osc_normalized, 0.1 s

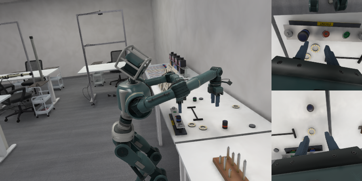R 542 -238 210, 0 1 -100, 3 -100 -1, 49. L 342 -118 135, 0 0 -100, 27 96 0, 49. Base. Camera 13 -1384 747, 2 95 -32, 99 -6 -11

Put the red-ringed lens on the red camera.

[0.082, 0.013, -0.120, -0.003, -0.004, 0.190, 0.12, 0.068, 0.130, 0.004, 0.006, 0.003, 0.079, 0.11, 0.000, 0.000, 0.000]
